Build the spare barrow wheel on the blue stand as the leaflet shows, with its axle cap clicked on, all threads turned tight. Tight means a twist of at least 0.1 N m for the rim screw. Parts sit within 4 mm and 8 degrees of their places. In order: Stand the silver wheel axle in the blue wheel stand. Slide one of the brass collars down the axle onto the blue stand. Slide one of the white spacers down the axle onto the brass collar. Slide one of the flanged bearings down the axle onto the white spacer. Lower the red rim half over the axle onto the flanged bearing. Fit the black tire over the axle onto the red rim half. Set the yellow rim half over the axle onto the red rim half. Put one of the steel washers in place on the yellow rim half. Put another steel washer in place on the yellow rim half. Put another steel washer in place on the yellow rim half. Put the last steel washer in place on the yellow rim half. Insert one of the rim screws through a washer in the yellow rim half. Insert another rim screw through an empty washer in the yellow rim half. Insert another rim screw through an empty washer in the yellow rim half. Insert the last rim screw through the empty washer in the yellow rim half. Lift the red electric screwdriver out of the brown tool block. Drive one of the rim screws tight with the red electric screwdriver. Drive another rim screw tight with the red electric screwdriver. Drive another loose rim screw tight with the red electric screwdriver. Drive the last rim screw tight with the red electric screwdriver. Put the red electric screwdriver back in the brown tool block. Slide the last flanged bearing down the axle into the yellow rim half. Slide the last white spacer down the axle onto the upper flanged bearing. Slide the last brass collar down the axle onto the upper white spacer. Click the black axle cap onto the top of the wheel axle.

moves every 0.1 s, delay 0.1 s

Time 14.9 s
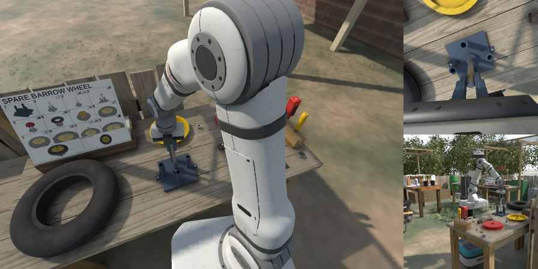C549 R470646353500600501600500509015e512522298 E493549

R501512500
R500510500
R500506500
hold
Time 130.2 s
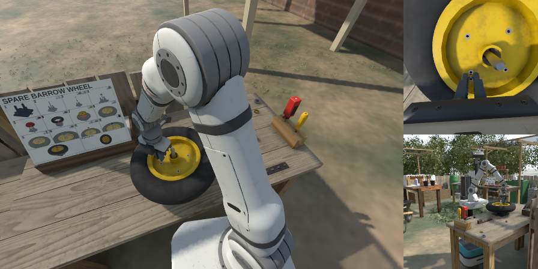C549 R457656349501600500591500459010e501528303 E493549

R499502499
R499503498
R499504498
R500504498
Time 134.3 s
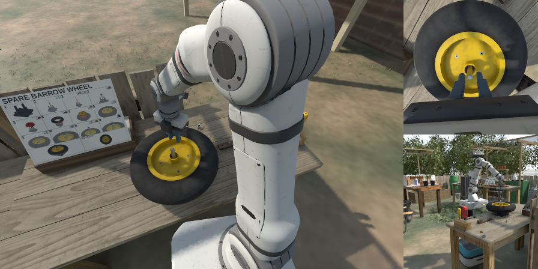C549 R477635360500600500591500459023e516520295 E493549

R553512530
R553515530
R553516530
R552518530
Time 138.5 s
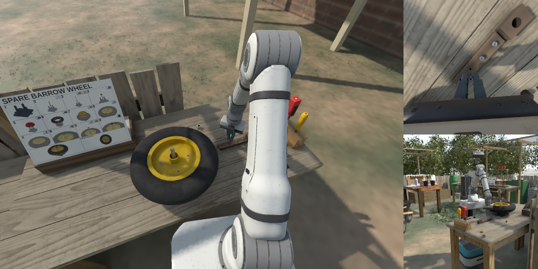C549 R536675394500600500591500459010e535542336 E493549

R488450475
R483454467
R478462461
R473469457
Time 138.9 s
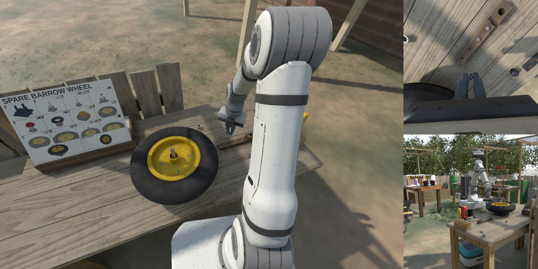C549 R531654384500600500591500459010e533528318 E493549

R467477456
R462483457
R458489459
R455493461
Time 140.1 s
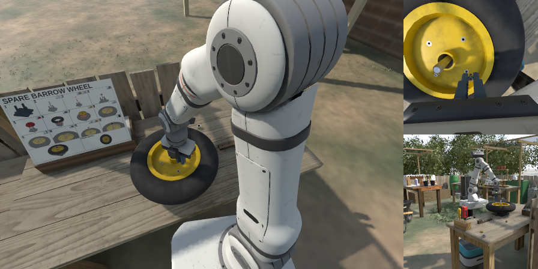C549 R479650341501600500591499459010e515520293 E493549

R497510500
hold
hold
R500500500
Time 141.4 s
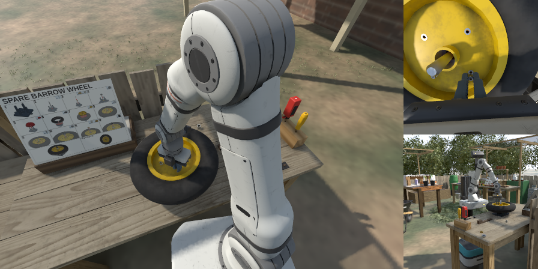C549 R476659339500600500591500459010e510523298 E493549

R500505500
R500505500
R500505500
R500505500
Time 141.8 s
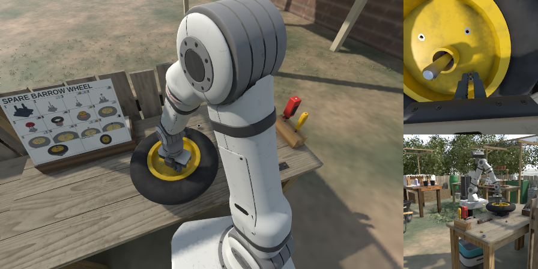C549 R476661339500600500591500459010e509524300 E493549

R500505500
R500506500
R500504500
R500502500501500500506
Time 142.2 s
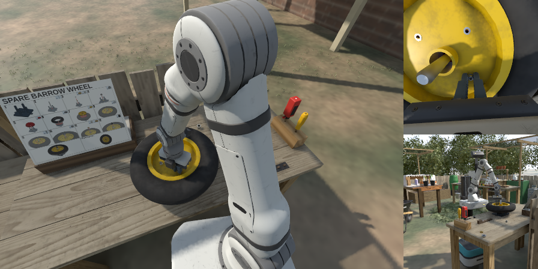C549 R476663339500600500591500459010e507525301 E493549

R500500500500500500500
hold
hold
hold
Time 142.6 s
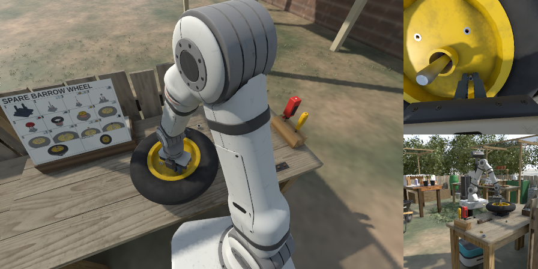C549 R476663339500600500591500459010e507525302 E493549

hold
hold
R500500500500500500510
hold
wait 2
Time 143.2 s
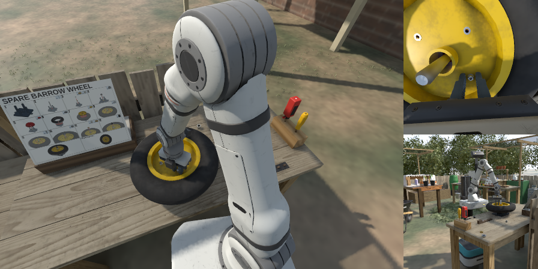C549 R476663339500600500591500459020e507525302 E493549

R500496500
R500489500
R502480500501500500503
R505470501
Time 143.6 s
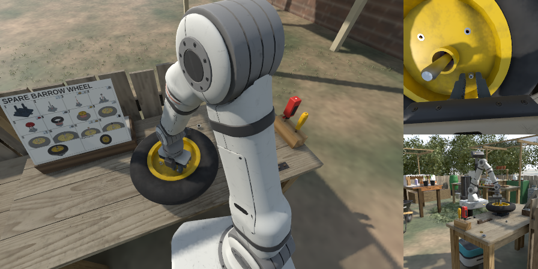C549 R476660339500600500591500459020e508524300 E493549

R514463504
R530462510
R543468515
R551481521
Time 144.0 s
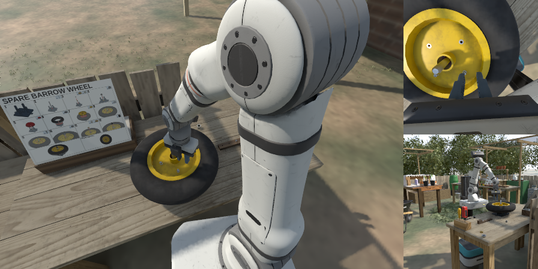C549 R485645343500600501591501459023e519519290 E493549

R555493525
R555502530
R553508533
R550513536
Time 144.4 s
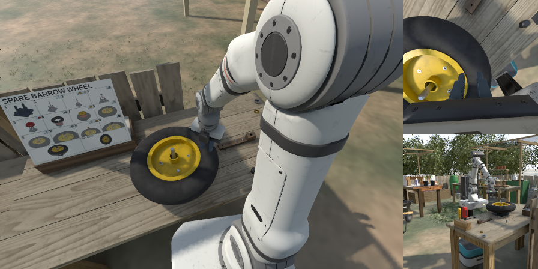C549 R508642355499600500591501459023e527517289 E493549

R547516539
R544519541
R541522543
R538525545
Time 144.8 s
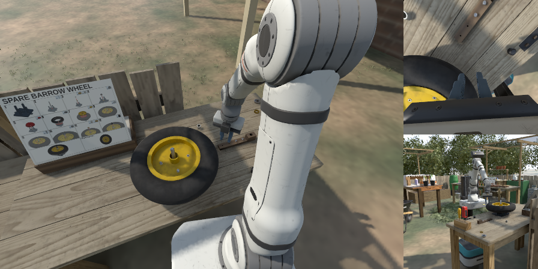C549 R528649371499600500591501459023e531522304 E493549

R534529545
R530535544
R524540539
R517543530
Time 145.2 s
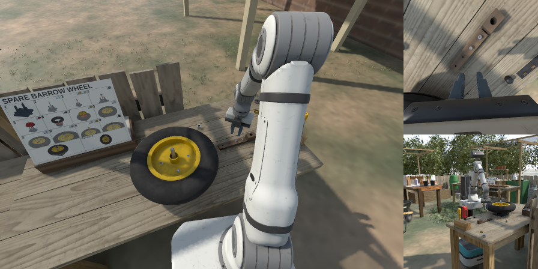C549 R542662390499600500591501459023e537532324 E493549

R511541520
R505532511
R502520504
R500508501
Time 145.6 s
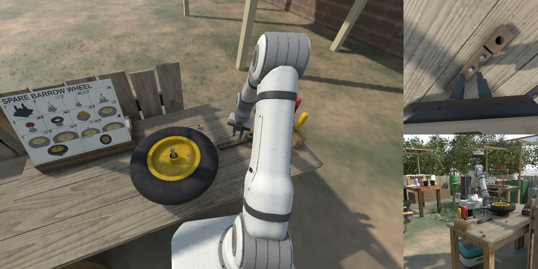C549 R546677398500600500591500459023e541544339 E493549

hold
hold
hold
hold
R500506500
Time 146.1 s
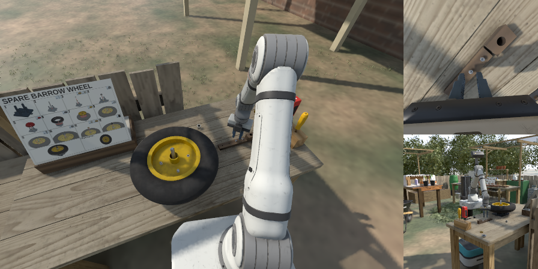C549 R546678398500600501591500459023e541546340 E493549

R500512500
R500514500
R500512500
R500511500
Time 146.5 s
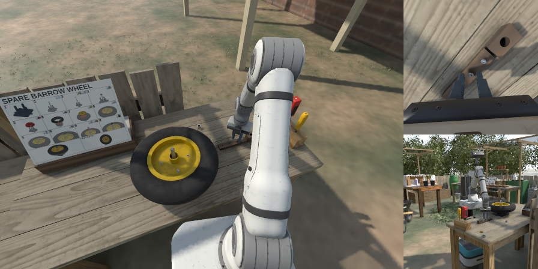C549 R546683398500600501591500459023e541548342 E493549

R500508500
R500504500
hold
hold
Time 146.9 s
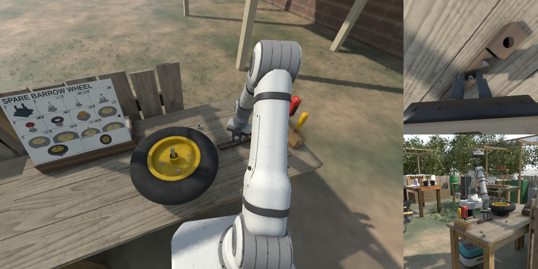C549 R546686398500600501591500459023e541550344 E493549

R500500500499500500486
hold
hold
hold
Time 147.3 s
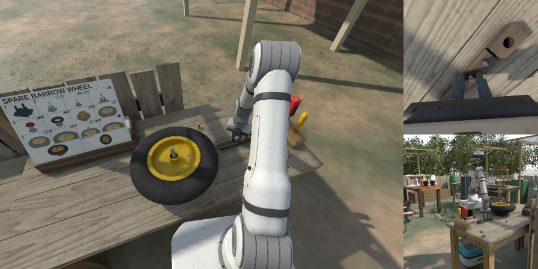C549 R546686398500600500591500459019e541550344 E493549

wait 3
R500500500500500500497
hold
hold
R500491500
R500481499
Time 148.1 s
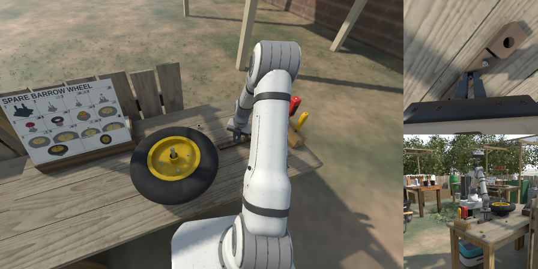C549 R546686398500600500591500459010e541550344 E493549

R499473498
R497467497
R491458494
R484450490
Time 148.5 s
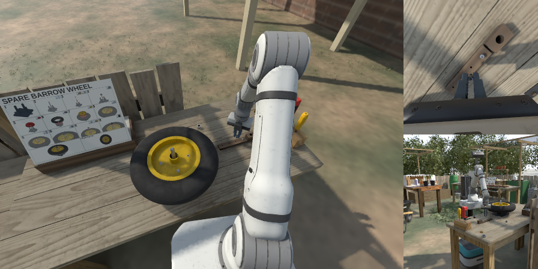C549 R545673397500600500591500459010e540544338 E493549

R475450484
R468456479
R461464476
R456471473500500500500
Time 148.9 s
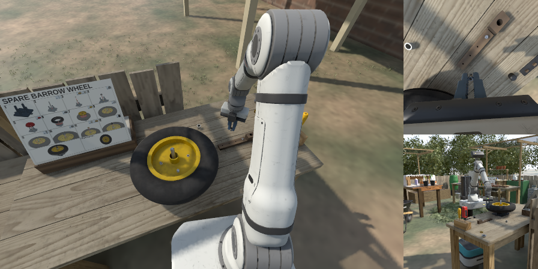C549 R533653390500600500591500459010e534531323 E493549

R453479471
R451484470
R450489469
R449494468
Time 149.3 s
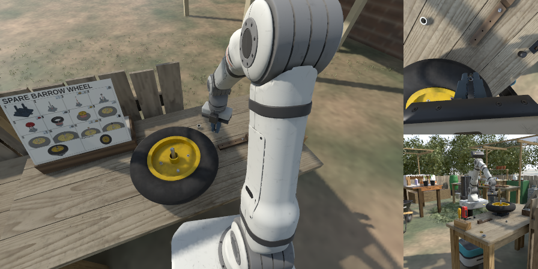C549 R512644377500600500591500459010e527524309 E493549

R449501469
R451509471
R461521477
R472529483
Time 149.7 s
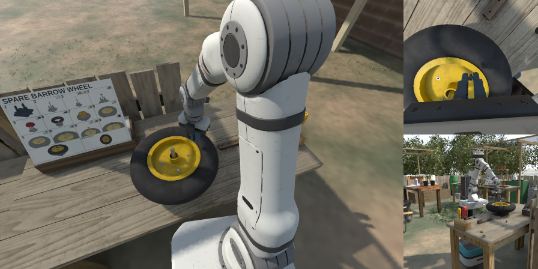C549 R491645363501600500591500459010e520522301 E493549

R484527491
R493520496
R498510499
hold
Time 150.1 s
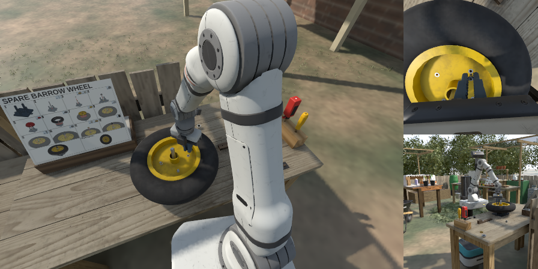C549 R485656359501600500591499459010e514525306 E493549

hold
R500500500
R500502500501500501500
R500503499501500502500
R500504498501500502500
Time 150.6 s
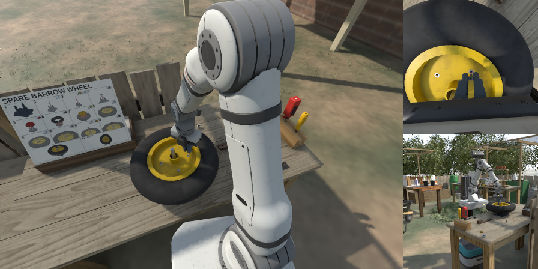C549 R485656360500600501591500459010e514525307 E493549

R500504499
R500504499501500501500
R500504499
R500504499
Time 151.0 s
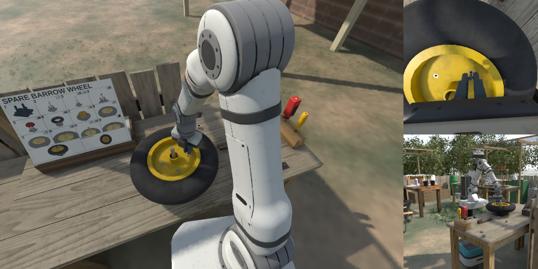C549 R485658359497600502591503459010e514525307 E493549

R499505500
R499505500
R500505500
R500503499
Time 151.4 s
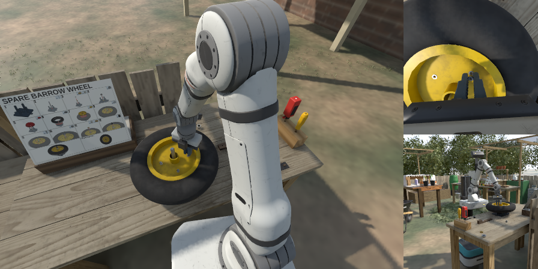C549 R485660359497600502591503459010e513526308 E493549

R499502499
R499501499
R500502499
R501503500
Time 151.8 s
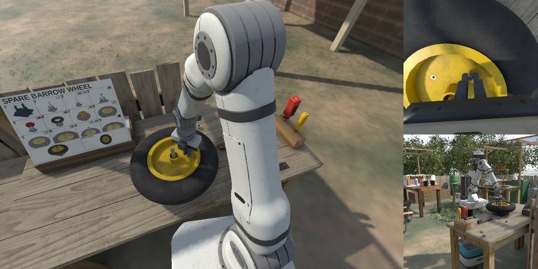C549 R485661359497600502591503459010e512526309 E493549

R500504500
R500504500
R500504500
hold
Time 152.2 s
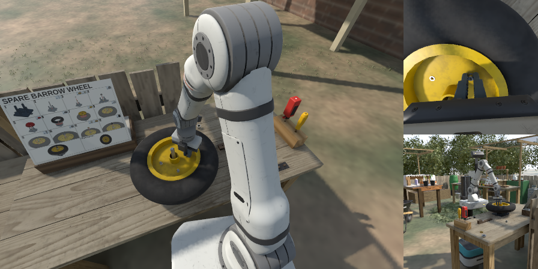C549 R485663359497600502591503459010e512527310 E493549

R500501500
hold
hold
hold
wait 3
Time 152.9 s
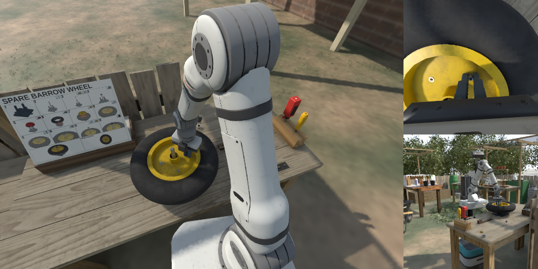C549 R485663359497600502591503459010e511527311 E493549

R500500500500500500510
hold
hold
hold
R500496500
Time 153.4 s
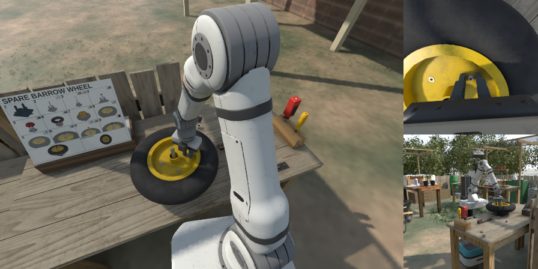C549 R485664359497600502591503459020e511527311 E493549

R500489499
R502480500500500500503
R505470502
R512463507
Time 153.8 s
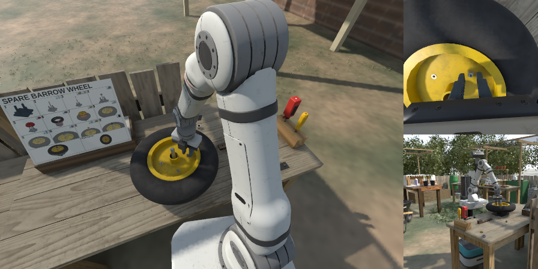C549 R485659359497600502591503459023e513525307 E493549

R526463516
R540472523
R548487529500500499500
R551501531
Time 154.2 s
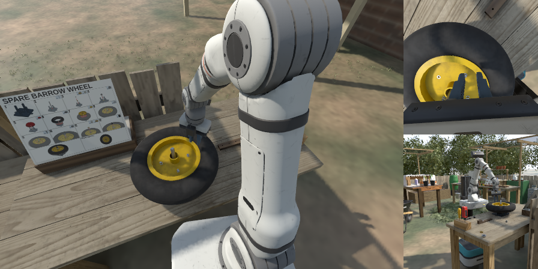C549 R496644365497600502591504459023e522521300 E493549

R552511531499500499500
R552517530
R551521530500500498500
R550524530500500498500
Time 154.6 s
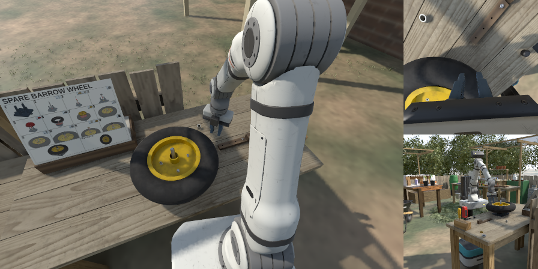C549 R518647378497600501591503459023e528524310 E493549

R549526530
R548529529500500499500
R546532528
R542536525500500499500
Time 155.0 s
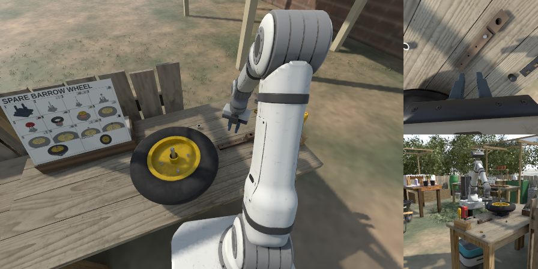C549 R539658391498600500591502459023e537533325 E493549

R534539520
R523536514
R513528508
R505518504
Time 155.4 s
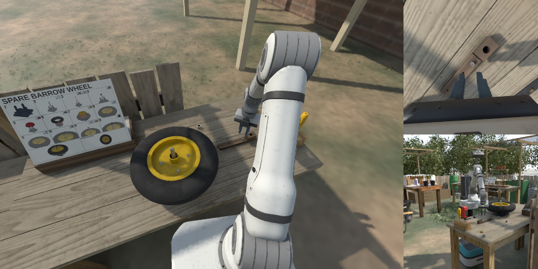C549 R554674400499600500591501459023e545545338 E493549

R501509501500500499500
hold
hold
hold
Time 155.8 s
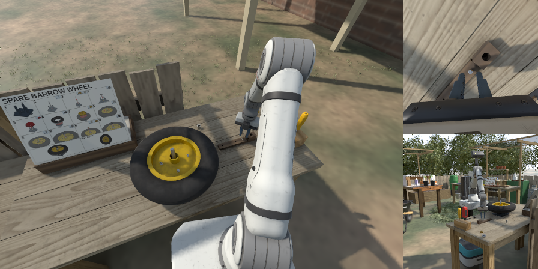C549 R555679401500600500591500459023e546548342 E493549

R500506500
R500511500
R500513500
R500512500
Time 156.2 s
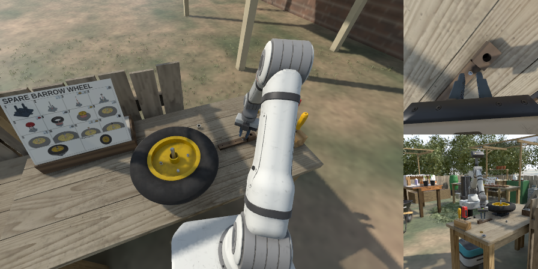C549 R555681401500600500591500459023e546549343 E493549

R500510500
R500508501
R500504500
hold
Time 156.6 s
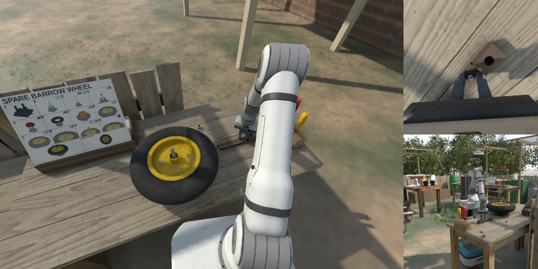C549 R555686401500600500591500459023e546552345 E493549

hold
R500500500501500500486
hold
hold
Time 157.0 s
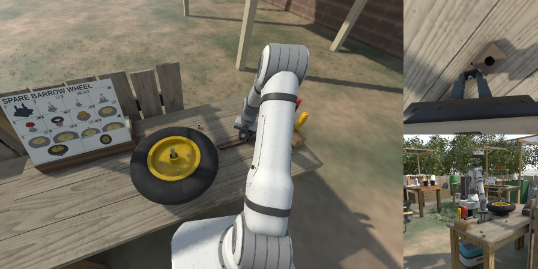C549 R555686401500600500591500459023e546552345 E493549

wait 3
R500500500500500500497
hold
hold
R500491500
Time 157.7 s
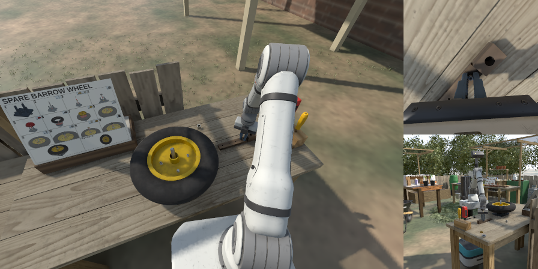C549 R555686401500600501591500459010e546552345 E493549

R500481500
R498471499
R494465497
R486456494
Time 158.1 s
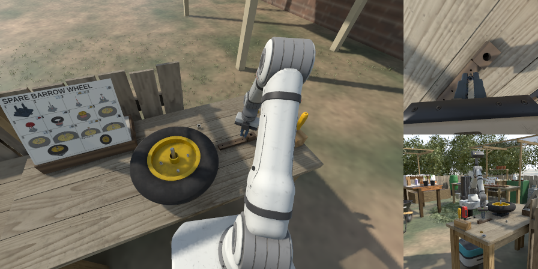C549 R555677401500600501591501459010e546548342 E493549

R476450491
R465453487
R456460484
R450468482
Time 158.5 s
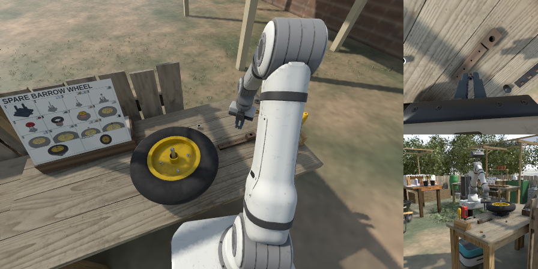C549 R543657397500600501591500459010e539536329 E493549

R446474480
R443480480
R442484479
R441488479
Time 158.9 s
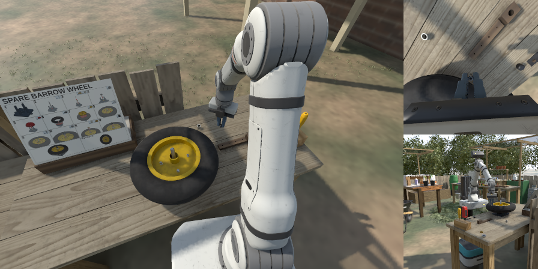C549 R519646388500600501591500459010e529528317 E493549

R441491479
R440494479
R440498479
R440504479
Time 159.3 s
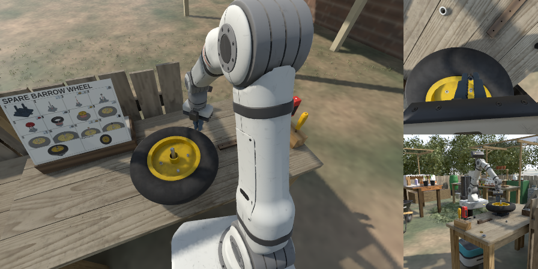C549 R493642378500600501591500459010e520525310 E493549

R442510480
R450520483
R462528488
R477528493
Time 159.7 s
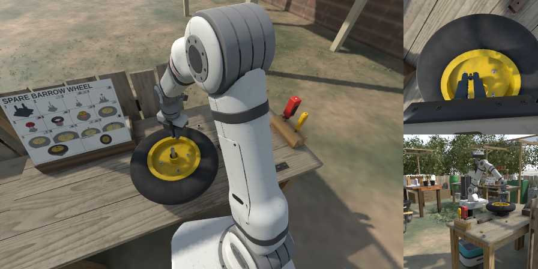C549 R470648370501600501591500459010e509527309 E493549

R490521497
R498511499
hold
hold
